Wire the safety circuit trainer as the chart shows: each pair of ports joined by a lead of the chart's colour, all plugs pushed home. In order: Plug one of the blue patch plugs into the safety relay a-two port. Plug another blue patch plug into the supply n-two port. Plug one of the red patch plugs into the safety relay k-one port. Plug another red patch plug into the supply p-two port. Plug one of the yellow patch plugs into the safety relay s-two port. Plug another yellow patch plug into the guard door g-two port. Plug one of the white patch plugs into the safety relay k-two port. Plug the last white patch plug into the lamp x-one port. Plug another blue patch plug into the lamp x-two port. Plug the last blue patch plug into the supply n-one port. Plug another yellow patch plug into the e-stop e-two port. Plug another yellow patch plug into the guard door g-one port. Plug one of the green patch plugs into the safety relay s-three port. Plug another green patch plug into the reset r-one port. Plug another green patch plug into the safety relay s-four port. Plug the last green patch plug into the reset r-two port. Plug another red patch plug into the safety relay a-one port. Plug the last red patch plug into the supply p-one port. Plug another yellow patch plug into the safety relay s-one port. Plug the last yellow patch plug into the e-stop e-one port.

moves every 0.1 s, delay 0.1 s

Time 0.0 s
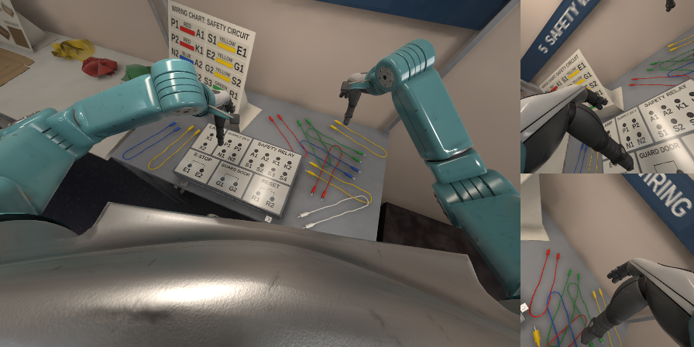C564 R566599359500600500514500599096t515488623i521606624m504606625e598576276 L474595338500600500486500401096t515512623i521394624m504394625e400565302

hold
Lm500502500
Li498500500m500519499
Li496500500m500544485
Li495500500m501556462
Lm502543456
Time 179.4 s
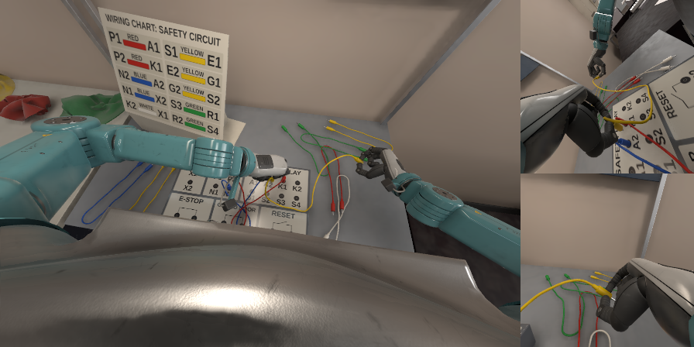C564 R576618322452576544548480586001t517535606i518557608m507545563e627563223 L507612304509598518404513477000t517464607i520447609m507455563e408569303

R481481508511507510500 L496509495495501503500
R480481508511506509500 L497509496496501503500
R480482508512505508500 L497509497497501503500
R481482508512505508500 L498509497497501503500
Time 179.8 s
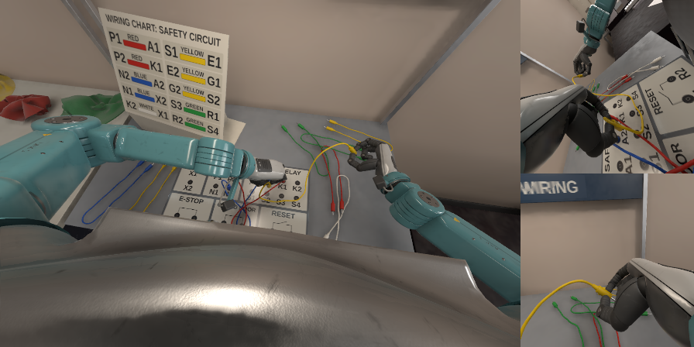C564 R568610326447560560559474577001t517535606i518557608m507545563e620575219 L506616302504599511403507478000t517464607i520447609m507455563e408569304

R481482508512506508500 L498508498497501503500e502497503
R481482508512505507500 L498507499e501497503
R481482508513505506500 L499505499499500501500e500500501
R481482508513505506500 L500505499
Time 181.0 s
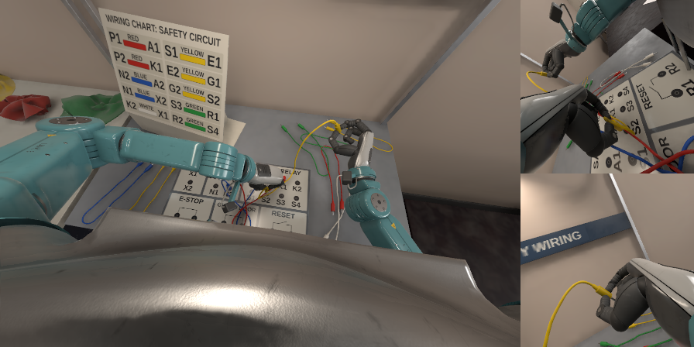C564 R552593333449524583574463556001t517535606i518557608m507545563e590600216 L504622301501600508402502479000t517464607i520447609m507455563e409569304

hold
Rt502508497
hold
hold
hold
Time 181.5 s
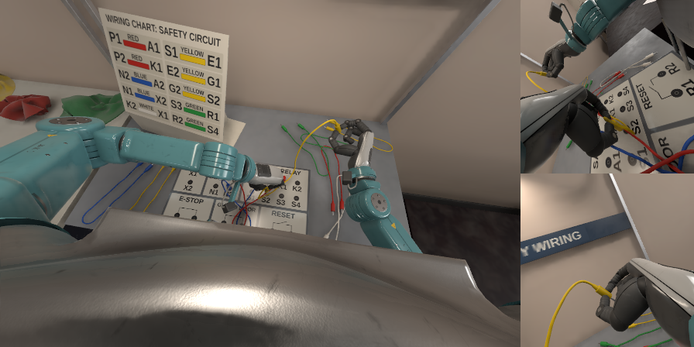C564 R552593333449524583574463556001t518535606i518557608m507545563e591600216 L505622301501600508402502479000t517464607i520447609m507455563e409569304

hold
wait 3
L498501504497501499500
L496501508494501498500
L496501509493500497500
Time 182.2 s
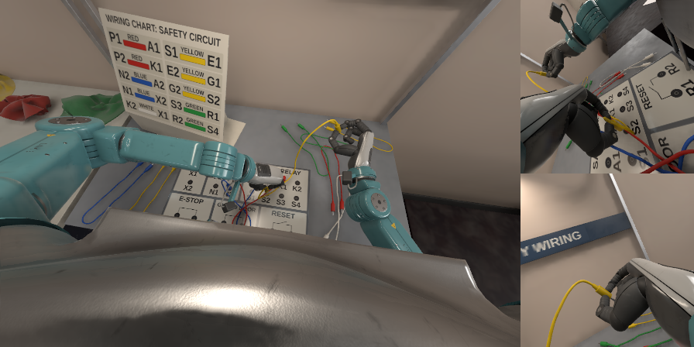C564 R552593333449524583574463556001t518535606i518557608m507545563e591600216 L504622301501600506402502479000t517464607i520447609m507455563e408569304

L497501508494500497500
L498503505
L499505502
L501504498
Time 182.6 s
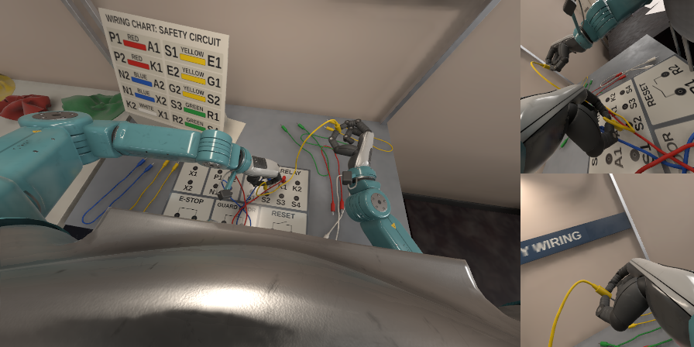C564 R552593333449524583574463556001t518535606i518557608m507545563e591600216 L503623304505600498402504479000t517464607i520447609m507455563e405566304

L503502495
L504501493
L504500492
L506500490
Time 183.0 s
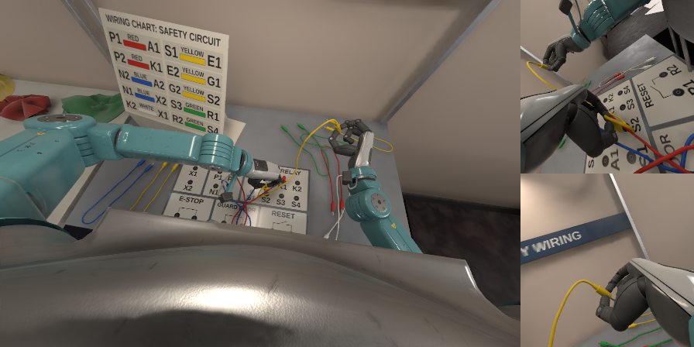C564 R552593333449524583574463556001t518535606i518557608m507545563e591600216 L504624303505600498402504479000t517464607i520447609m507455563e406568303

L508500488
L506500489
L504499493
L500499499
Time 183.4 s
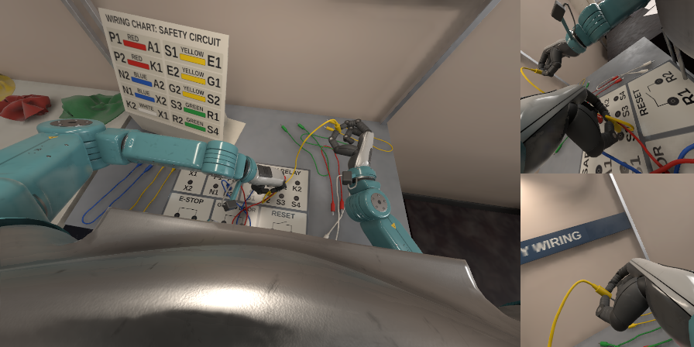C564 R552593333449524583574463556001t518535606i518557608m507545563e591600216 L507624298505600498402504479000t517464607i520447609m507455563e409570303

L497498505
L495498510
L494498511
L496499508
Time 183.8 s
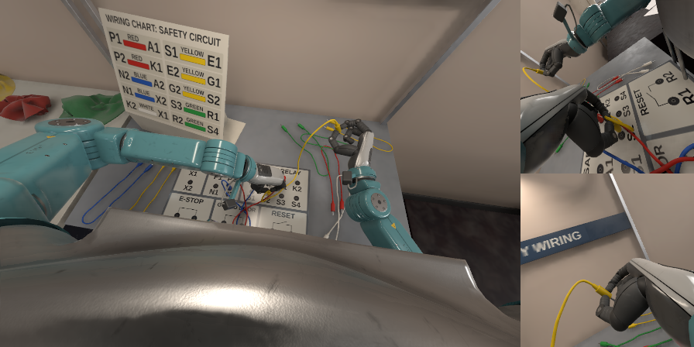C564 R552593333449524583574463556001t518535606i518557608m507545563e591600216 L506623299505600498402504479000t517464607i520447609m507455563e408569303

L498500503
hold
hold
hold
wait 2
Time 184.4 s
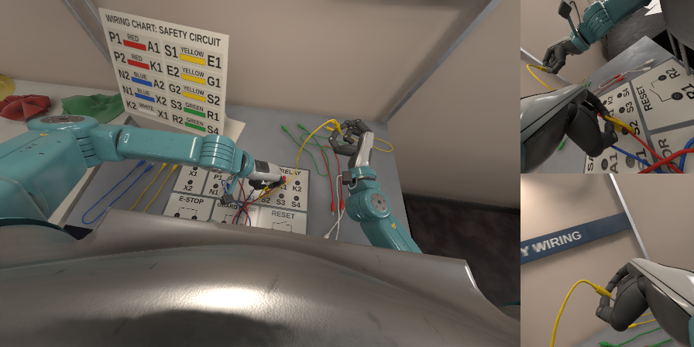C564 R552593333449524583574463556001t518535606i518557608m507545563e591600216 L505623301505600498402504479000t517464607i520447609m507455563e407568303

hold
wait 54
L500500500497500500500
L500501500495500500500
L500501500492500499500
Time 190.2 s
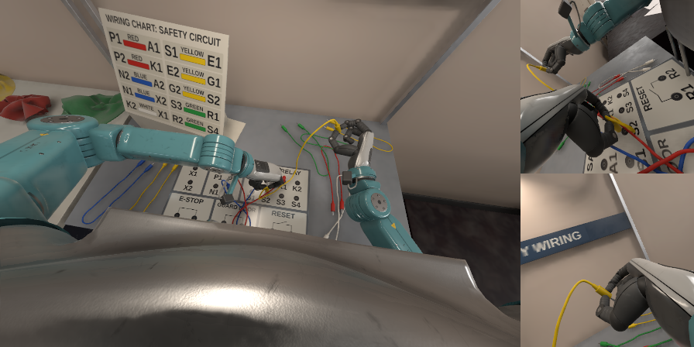C564 R552593333449524583574463556001t518535606i518557608m507545563e591600216 L505623301505600497402504479000t517464607i520447609m507455563e407568303

L500500500490500499500
L499499501492500499500
L500500501495500499500
L500502500497500500500
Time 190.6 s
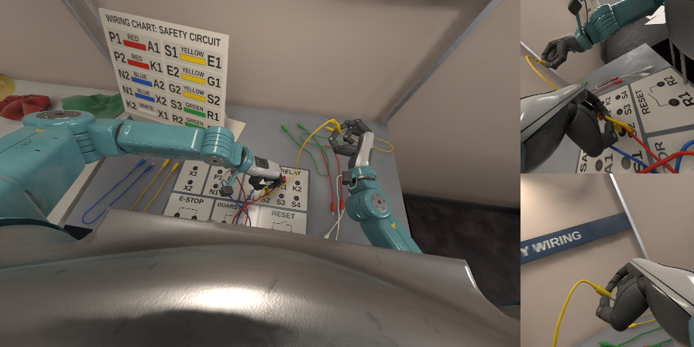C564 R552593333449524583574463556001t518535606i518557608m507545563e591600216 L505623301506599485402502479000t517464607i520447609m507455563e406566304

L500503500
L500504500
L500504500
L500503500
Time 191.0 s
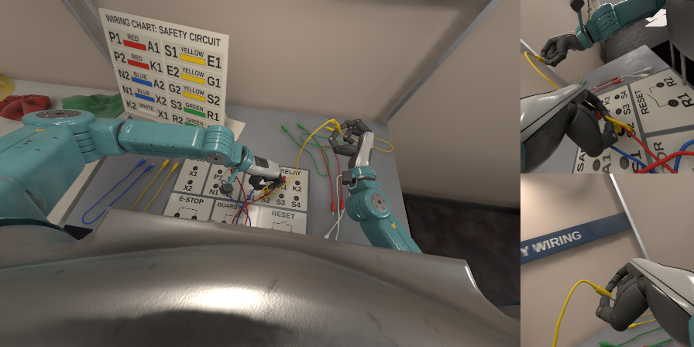C564 R552593333449524583574463556001t518535606i518557608m507545563e591600216 L505625301506598482402502479000t517464607i520447609m507455563e407566304

hold
hold
Lt501493497i501507496
Lt501492496i501508495
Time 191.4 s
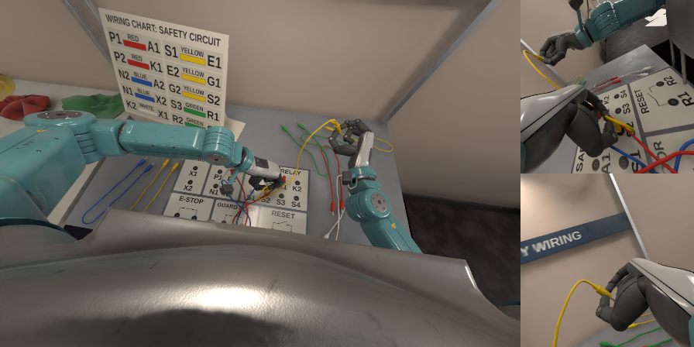C564 R552593333449524583574463556001t518535606i518557608m507545563e591600216 L505625301506598482402502479000t517464607i520447609m507455563e407566304

Lt501491496i501509495
Lt501490495i501510494
hold
hold
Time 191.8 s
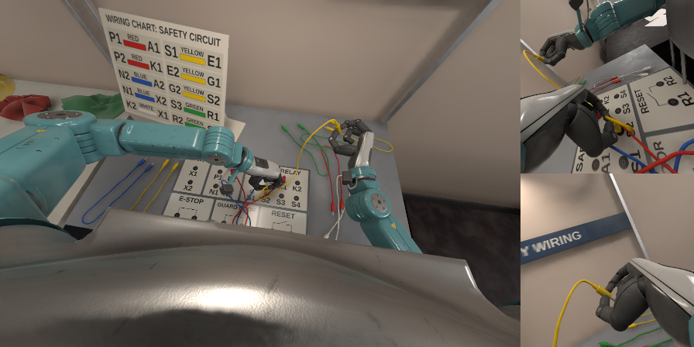C564 R552593333449524583574463556001t518535606i518557608m507545563e591600216 L505625301506598482402502479000t517464607i519447609m507455563e407566304

hold
L500503500
L500504500
L500504500
L500504500
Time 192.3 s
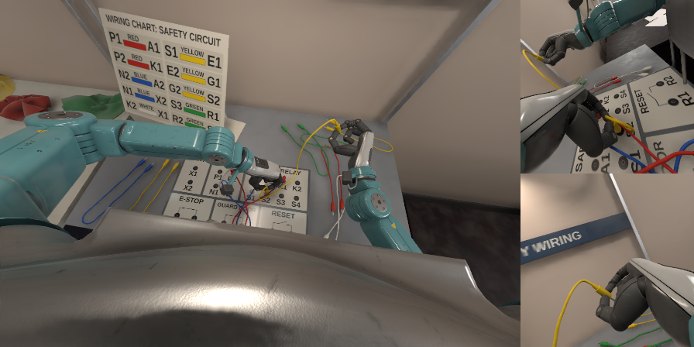C564 R552593333449524583574463556001t518535606i518557608m507545563e591600216 L505625301506598482402502479000t517464607i519447609m507455563e407567304

L499504500
hold
hold
L500502500
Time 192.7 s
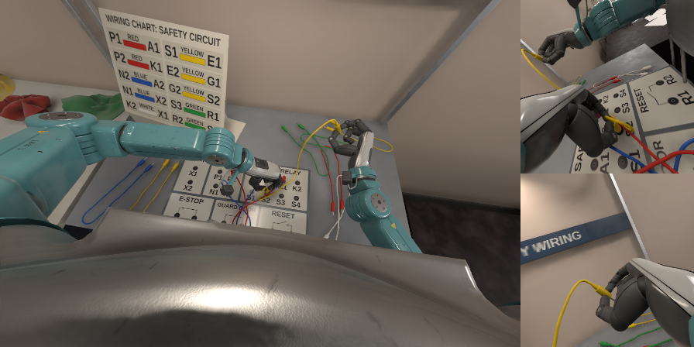C564 R552593333449524583574463556001t518535606i518557608m507545563e591600216 L505626301506598482402502479000t517464607i519447609m507455563e407567304

hold
L500500500
hold
hold
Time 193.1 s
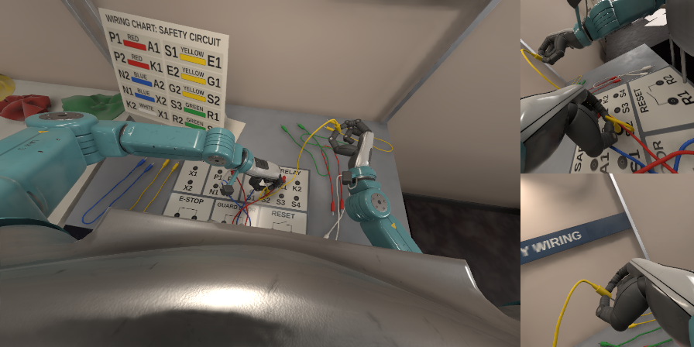C564 R552593333449524583574463556001t518535606i518557608m507545563e591600216 L505626301506598482402502479000t517464607i519447609m507455563e407567304

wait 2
Lt501492496i501507495m500500501
Lt501498497i500499497m500502504
Lt500503500i499492499m500502507
Lt500505501i499490499m500501506
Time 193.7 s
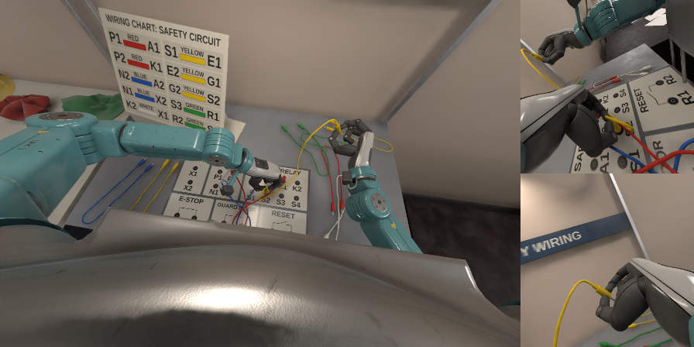C564 R552593333449524583574463556001t518535606i518557608m507545563e591600216 L505626301506598482402502479000t517463606i519446608m507457565e407567304

Lt500506501i499491501m500500504
Lt500503500i499496500m500500502
Li500499500m499499505
hold
